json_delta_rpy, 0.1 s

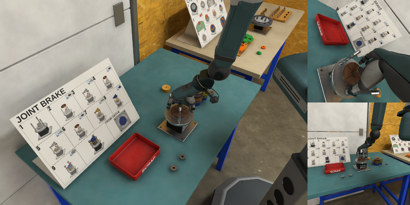R 210 471 108, 9 0 -100, 21 98 2, 55, tips 15 -1 125, 15 95 125, 6 43 74. Base. Camera -464 643 790, 73 -7 -69, -10 -100 0

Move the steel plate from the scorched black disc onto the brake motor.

{"arm": {"position": {"x": 0.0, "y": -0.2, "z": 10.6}, "grip": 0.58}}
